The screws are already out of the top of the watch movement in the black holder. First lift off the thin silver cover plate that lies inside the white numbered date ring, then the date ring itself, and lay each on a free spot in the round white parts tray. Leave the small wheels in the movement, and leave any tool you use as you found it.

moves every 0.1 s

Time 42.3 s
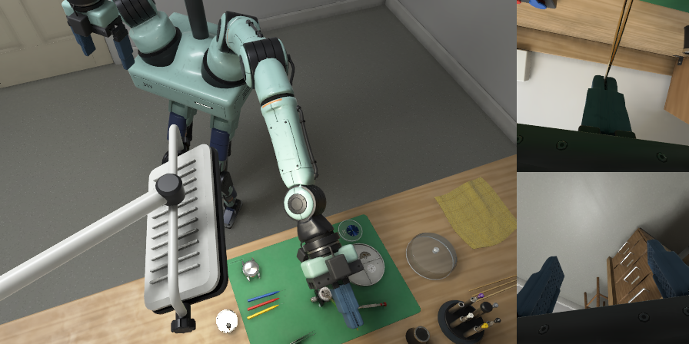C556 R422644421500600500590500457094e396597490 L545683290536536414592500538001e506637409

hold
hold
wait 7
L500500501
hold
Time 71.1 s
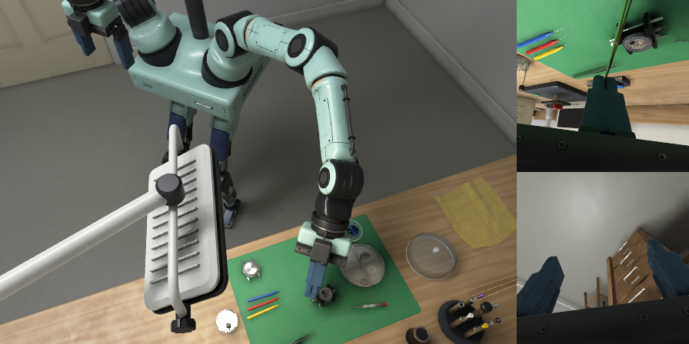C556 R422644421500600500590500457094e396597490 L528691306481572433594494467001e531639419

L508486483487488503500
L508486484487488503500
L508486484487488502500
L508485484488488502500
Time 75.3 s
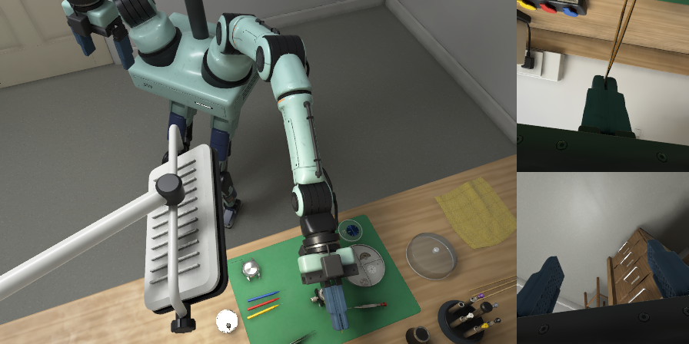C556 R422644421500600500590500457094e396597490 L539682289518533407598500519001e514636412

hold
hold
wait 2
L501501500
hold
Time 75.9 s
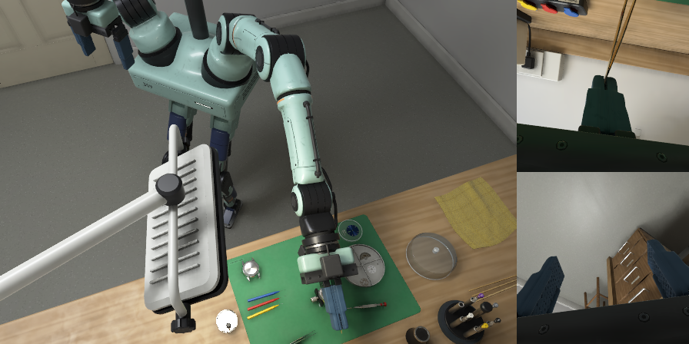C556 R422644421500600500590500457094e396597490 L539683289518533407598500519001e514636412

hold
hold
hold
L499500501
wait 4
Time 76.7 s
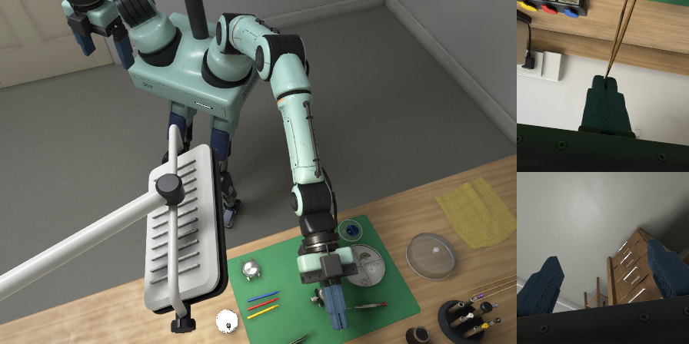C556 R422644421500600500590500457094e396597490 L539683289518533407598500519001e514636412

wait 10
L500501500
hold
hold
hold
L500500500500500500506
hold
hold
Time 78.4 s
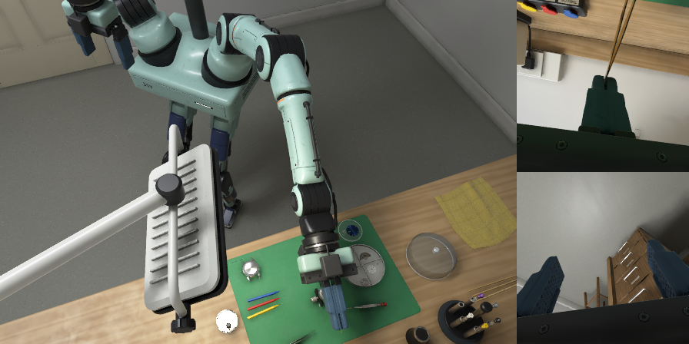C556 R422644421500600500590500457094e396597490 L539683289518533407598500519001e514636412

hold
hold
L500500500500500500490
hold
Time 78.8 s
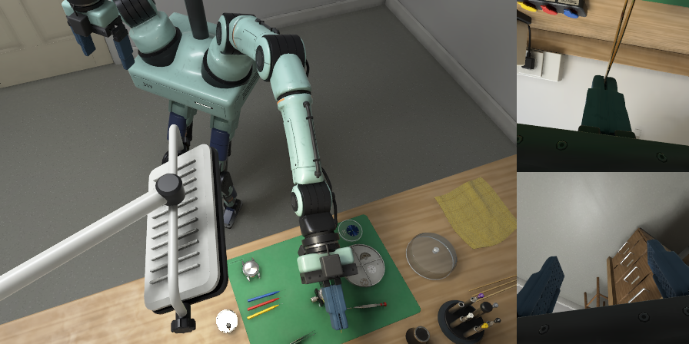C556 R422644421500600500590500457094e396597490 L539683289518533407598500519001e514636412

hold
hold
L500500500499500500509
hold
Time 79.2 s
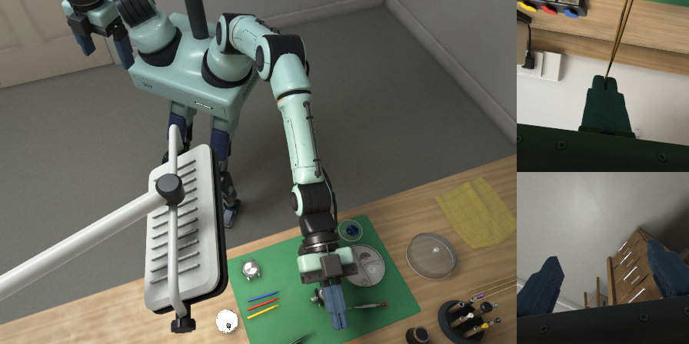C556 R422644421500600500590500457094e396597490 L539683289518533407598500519001e514636412

hold
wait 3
L500500499
hold
hold
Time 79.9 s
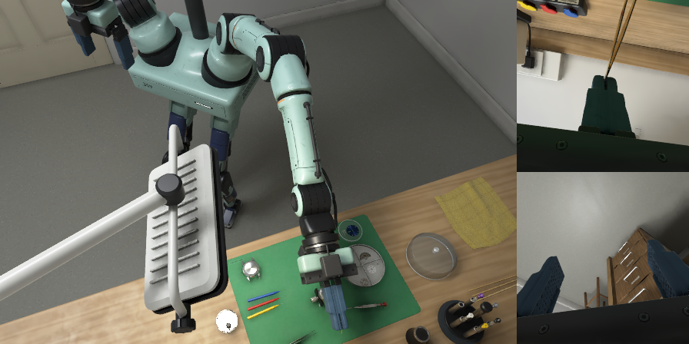C556 R422644421500600500590500457094e396597490 L539683289518532407598500519001e514636412

L500500499
hold
hold
hold
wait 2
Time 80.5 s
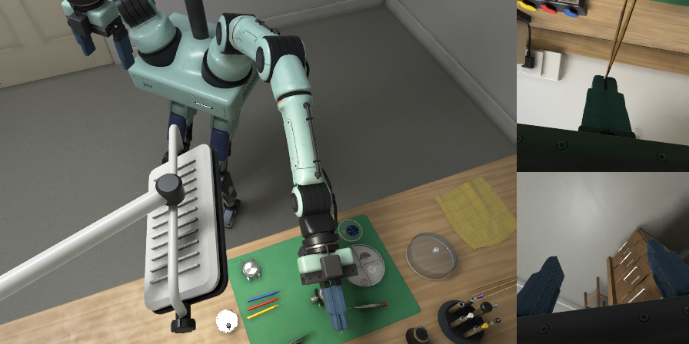C556 R422644421500600500590500457094e396597490 L539683289518532407598500519001e514637412

hold
hold
L500501500
hold
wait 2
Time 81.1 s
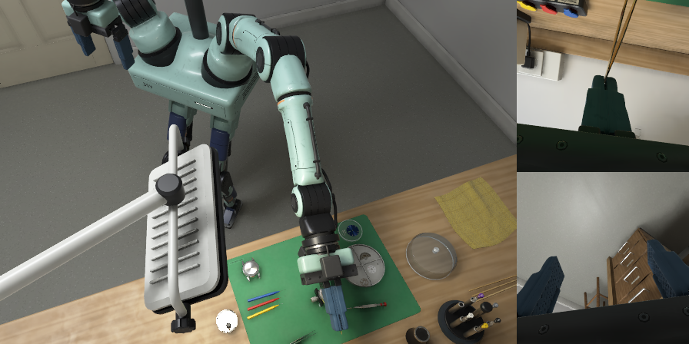C556 R422644421500600500590500457094e396597490 L539683289518532407598500519001e514637412

hold
hold
hold
hold
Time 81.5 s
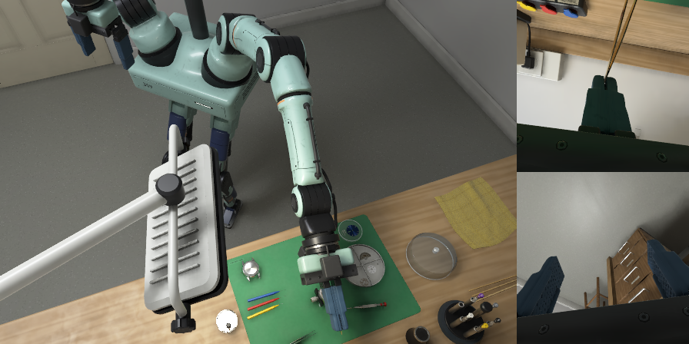C556 R422644421500600500590500457094e396597490 L539683289518532407598500519001e514637412

hold
hold
hold
L501500500
hold
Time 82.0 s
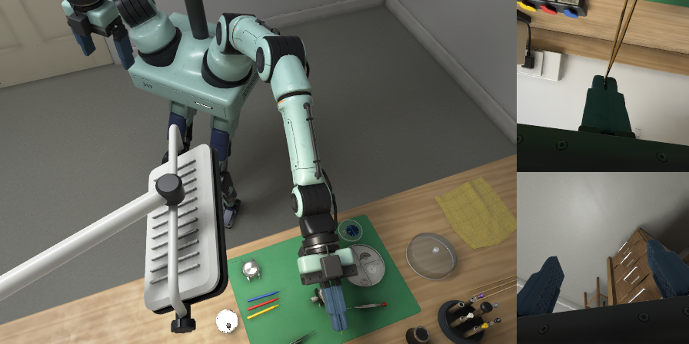C556 R422644421500600500590500457094e396597490 L539683289518532407598500519001e514637412

hold
L500500500
hold
hold
hold
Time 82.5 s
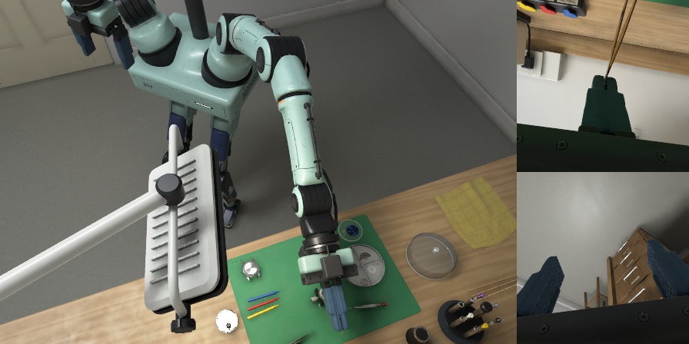C556 R422644421500600500590500457094e396597490 L539683289518532407598500519001e514637412

hold
hold
hold
hold
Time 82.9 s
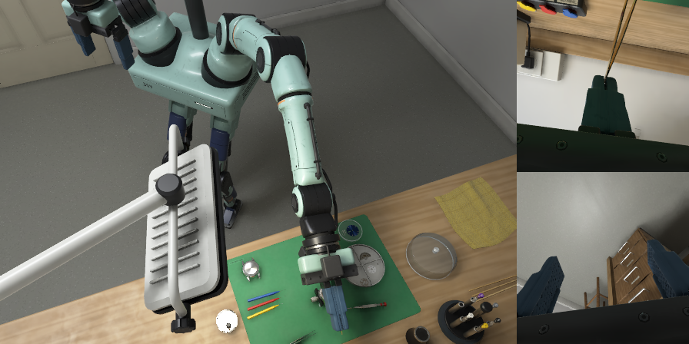C556 R422644421500600500590500457094e396597490 L539683289518532407598500519001e514637412

L500500499
hold
hold
hold
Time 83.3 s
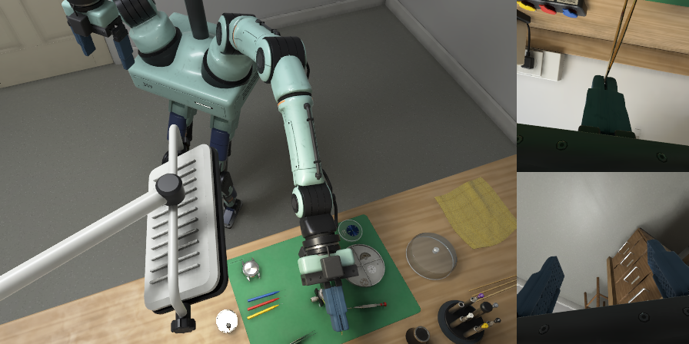C556 R422644421500600500590500457094e396597490 L539683289518532407598500519001e514637412

hold
hold
hold
hold
hold
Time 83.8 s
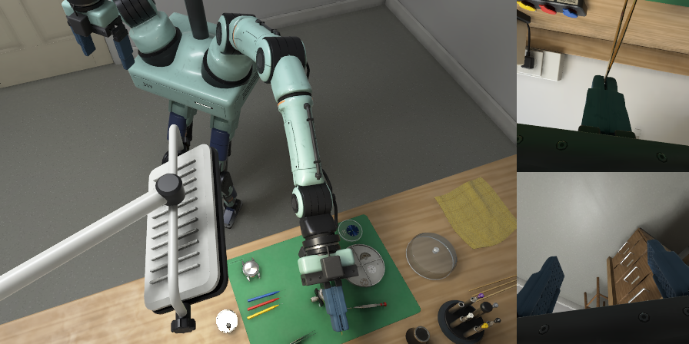C556 R422644421500600500590500457094e396597490 L539683289518532407598500519001e514637412

hold
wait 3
L500500500500499501500
hold
hold
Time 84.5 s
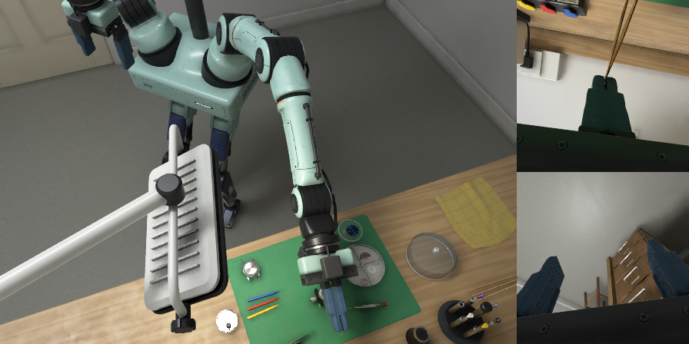C556 R422644421500600500590500457094e396597490 L539683289519532407598501520001e514637412

hold
hold
hold
hold
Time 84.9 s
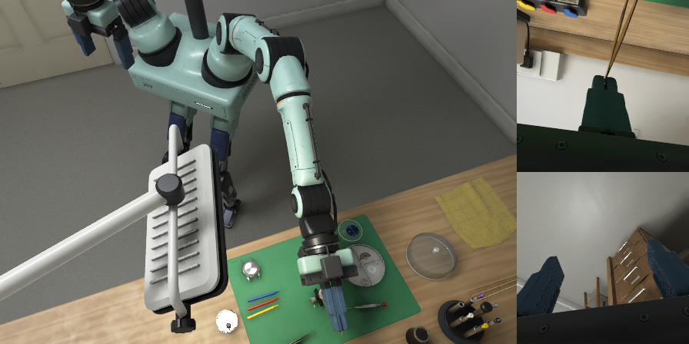C556 R422644421500600500590500457094e396597490 L539683289519532407598501520001e514637412

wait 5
L500501500
hold
hold
hold
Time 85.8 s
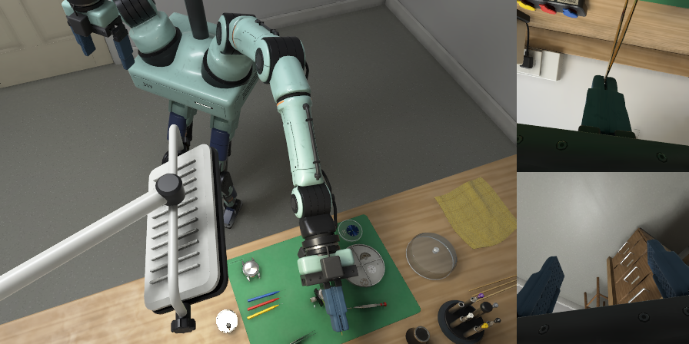C556 R422644421500600500590500457094e396597490 L539683289519532407598501520001e514637412

hold
L500500500500500500506
hold
hold
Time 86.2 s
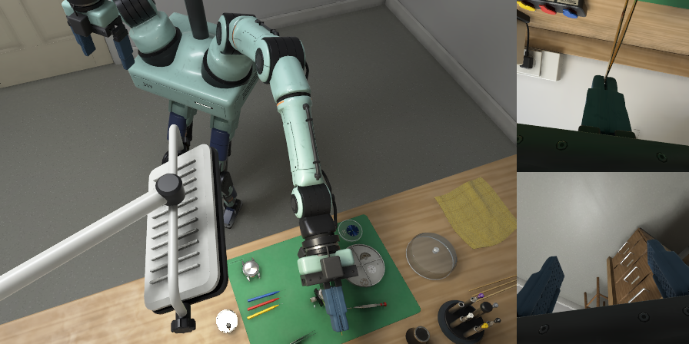C556 R422644421500600500590500457094e396597490 L539683289519533407598501520001e514637412

hold
hold
L500500500500500500504
hold
hold
L500501500
hold
hold
L500501500500500500492
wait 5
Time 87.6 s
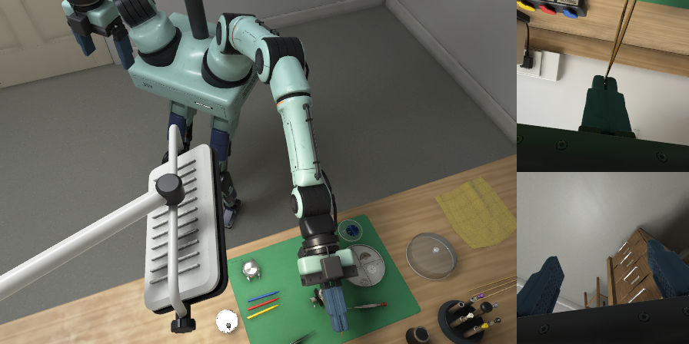C556 R422644421500600500590500457094e396597490 L539683289519533407598501520001e514637412

hold
hold
hold
hold
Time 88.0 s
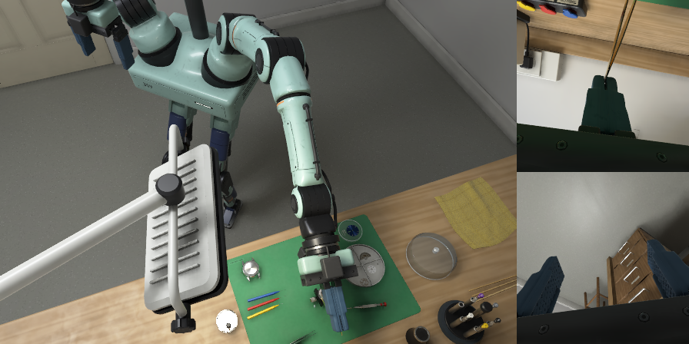C556 R422644421500600500590500457094e396597490 L539683289519533407598501520001e514637412

hold
hold
L500500500
hold
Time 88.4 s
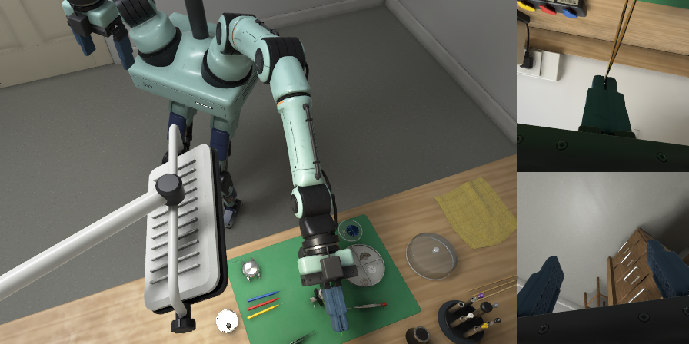C556 R422644421500600500590500457094e396597490 L539683289519533407598501520001e514637412

L500499500
L500498500
L500497500
L500496500
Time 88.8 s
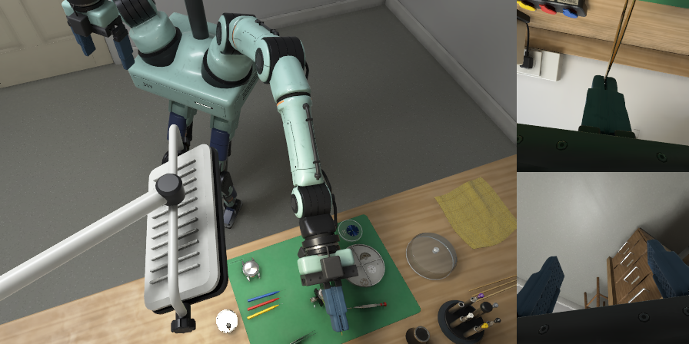C556 R422644421500600500590500457094e396597490 L539683289519533407598501520001e514637412

hold
hold
hold
L500498500
L500496500
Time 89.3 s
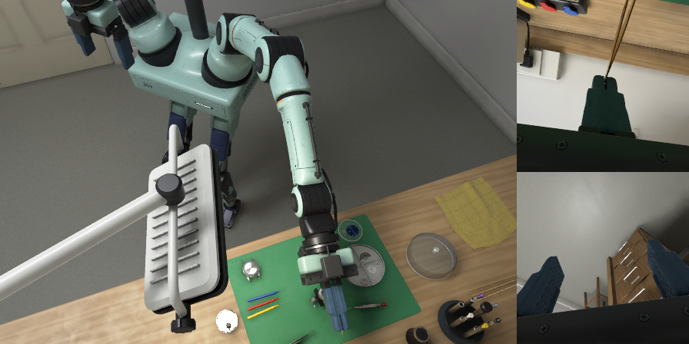C556 R422644421500600500590500457094e396597490 L539682289519532407598501520001e514637412

L499494501502502500500
L498494503503504499500
L496497507506507499500
L494501510508509498500
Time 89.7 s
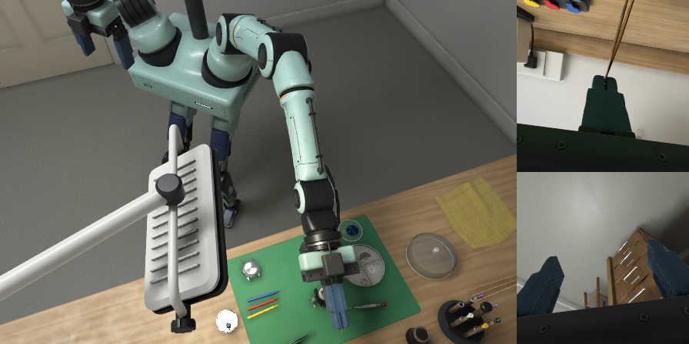C556 R422644421500600500590500457094e396597490 L538681290515535408599500516001e516635413

L492506512511512498500
L491509514512514497500
L490510515513515497500
L490510516513516497500
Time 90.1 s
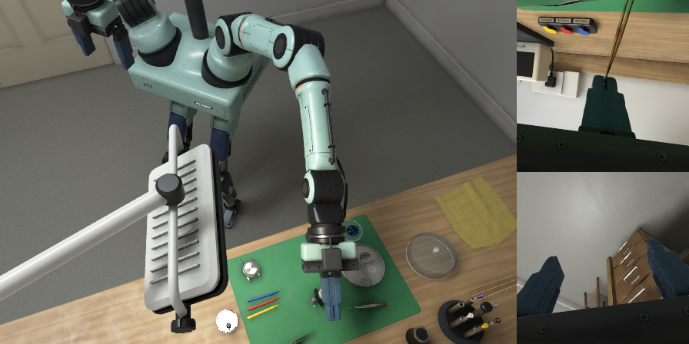C556 R422644421500600500590500457094e396597490 L535683294503547412600496501001e525635418

L490510516514516498500
L491510517514516498500
L490511517513516498500
L491511517513516497500
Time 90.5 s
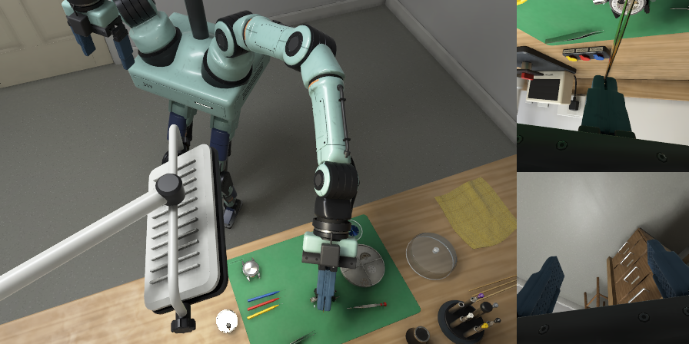C556 R422644421500600500590500457094e396597490 L532687300489561421598494482001e530638419

L491511517513515497500
L491511518514515497500
L490511518514515497500
L491511518514515498500
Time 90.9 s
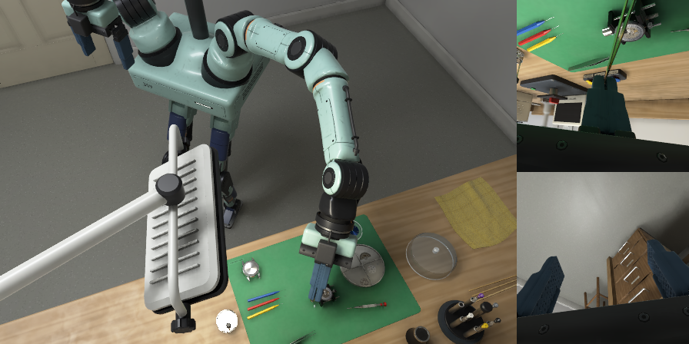C556 R422643421500600500590500457094e396597490 L529690306479573435593495464001e531641418

L491512517513515498500
L492512516511513498500
L492513514509511498500
L494514513507508498500
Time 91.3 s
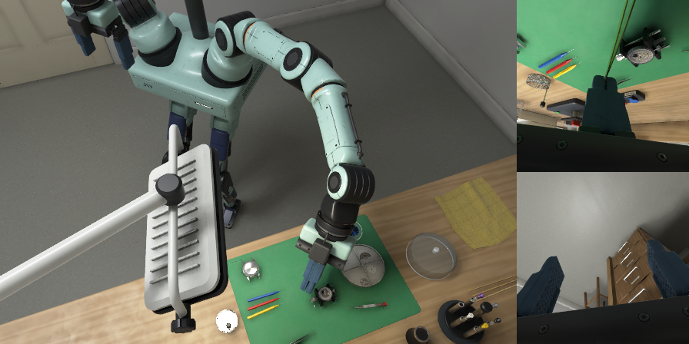C556 R422644421500600500590500457094e396597490 L526695312471582450586498449001e528646415

L495516510
L496518508
L497518507
L498515506
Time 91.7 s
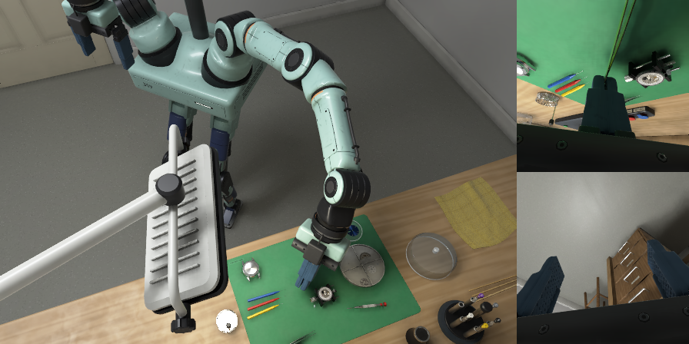C556 R422644421500600500590500457094e396597490 L525700315471584454584499445001e530646416

L498511504
L498508502
L499505501
hold
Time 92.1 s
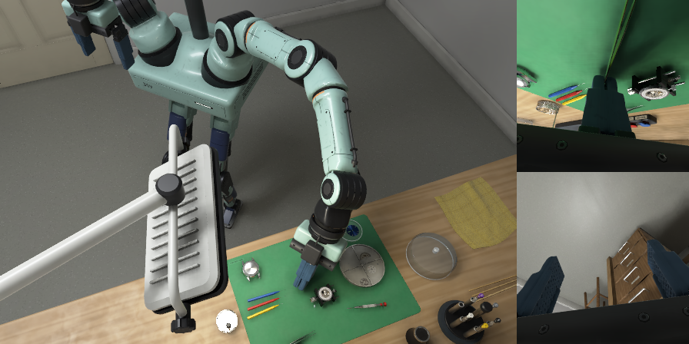C556 R422644421500600500590500457094e396597490 L524704316471584454584499445001e531645417

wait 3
L500500500
L500501500
hold
L500502500
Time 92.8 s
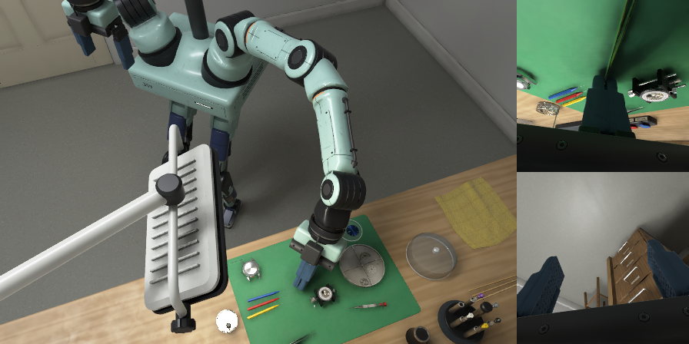C556 R422644421500600500590500457094e396597490 L524704316471584454584499445001e531645417

L500502500
L500502500
L500502500
L500502500
hold
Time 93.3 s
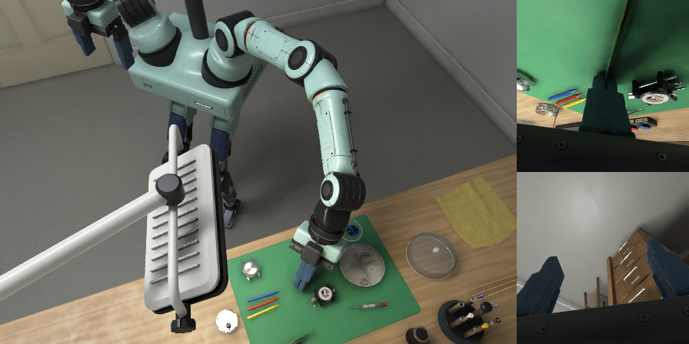C556 R422643421500600500590500457094e396597490 L524705316471584454584499445001e531646417

hold
L500502500501500500509
hold
L500501500
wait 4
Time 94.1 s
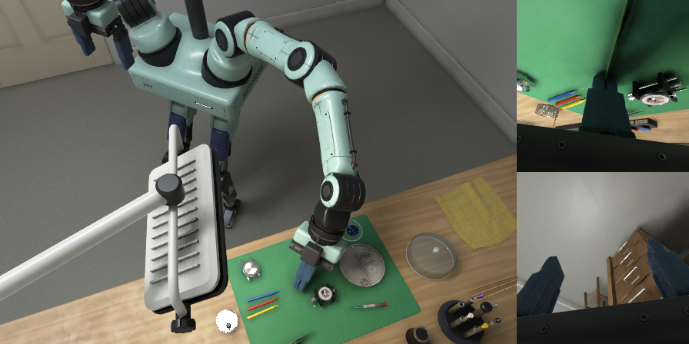C556 R422644421500600500590500457094e396597490 L524705316471584454584500445001e531646416

L500500500500500500510
L500500500500500500509
hold
hold
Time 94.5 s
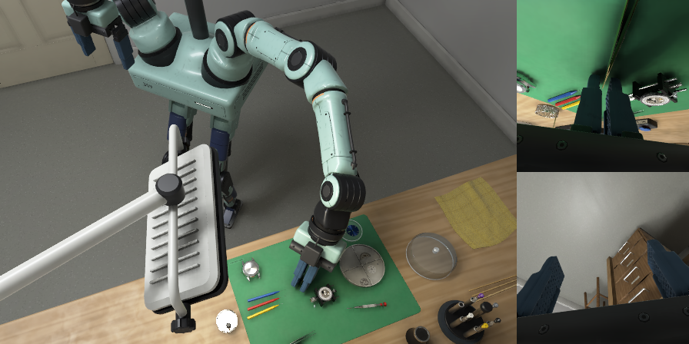C556 R422644421500600500590500457094e396597490 L524705316471584454584500445010e531646416

L500499500500500500506
L500499500502500499500
L500499500503500498500
L500500500504500497500
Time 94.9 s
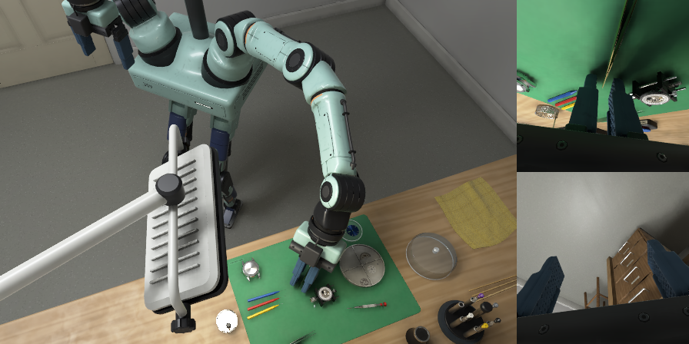C556 R422643421500600500590500457094e396597490 L524705316472585456584500445016e530646416

hold
hold
hold
hold
L500501500501500500497
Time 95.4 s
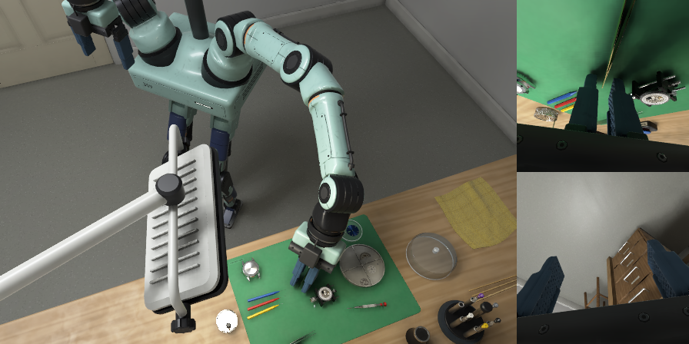C556 R422644421500600500590500457094e396597490 L524705316473586458584499445016e529647414

hold
hold
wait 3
L500500501
hold
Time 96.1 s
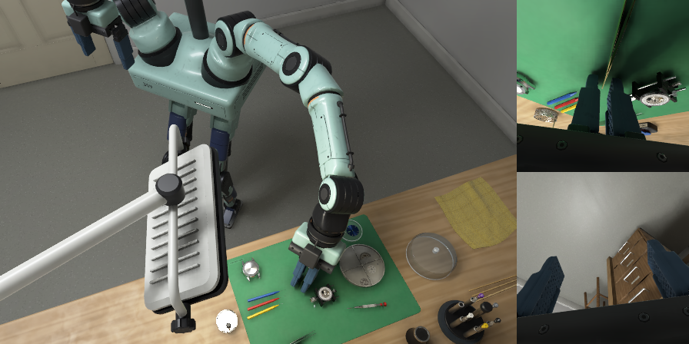C556 R422644421500600500590500457094e396597490 L524705316473587458584500445013e528647414

hold
L500500500
hold
hold
L500500500500500500487
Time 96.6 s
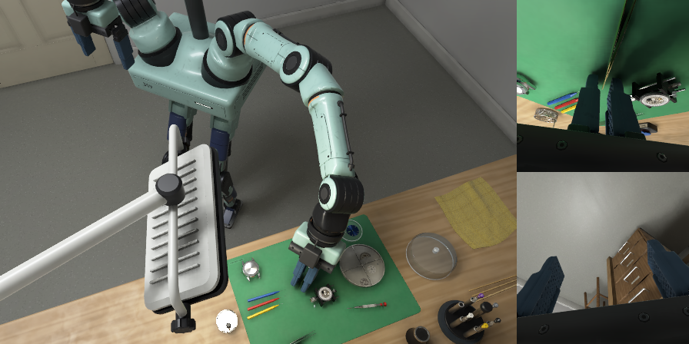C556 R422644421500600500590500457094e396597490 L524705316473587458584500445012e528647414

hold
hold
hold
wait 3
L500500499500500500509
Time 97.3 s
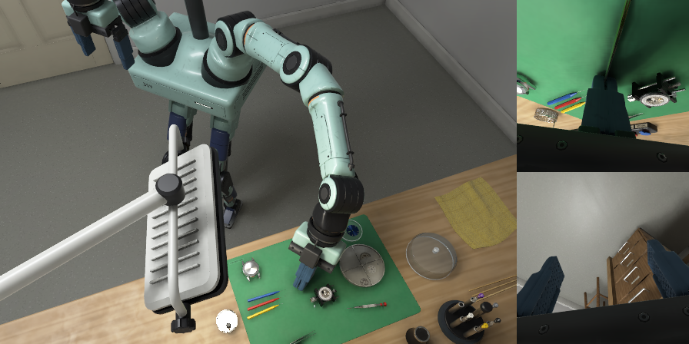C556 R422644421500600500590500457094e396597490 L524705316473587458584500445001e528647414

hold
hold
L500500500
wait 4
L500500500500500500490
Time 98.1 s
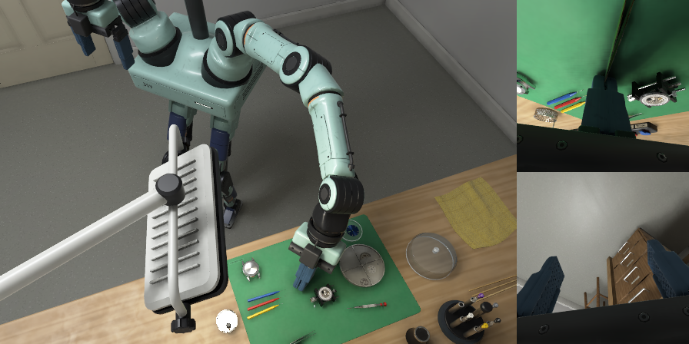C556 R422644421500600500590500457094e396597490 L524705316473587458584500445001e528647414

L500499500
L500497500
L500493500499500500500
L500489498498499500500
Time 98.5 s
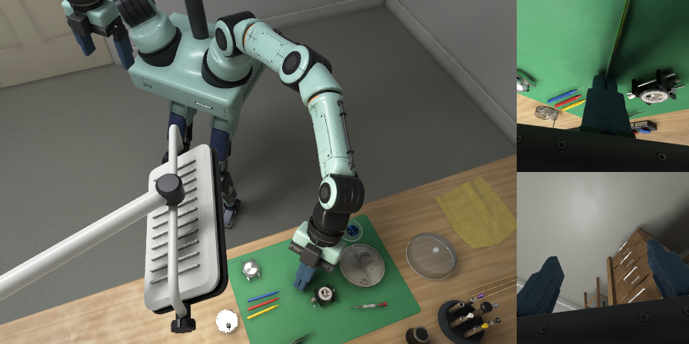C556 R422644421500600500590500457094e396597490 L524704316473587458584500445001e528647414

L501485496497497501500
L503483492494494501500
L505482488492491502500
L507483485489489502500
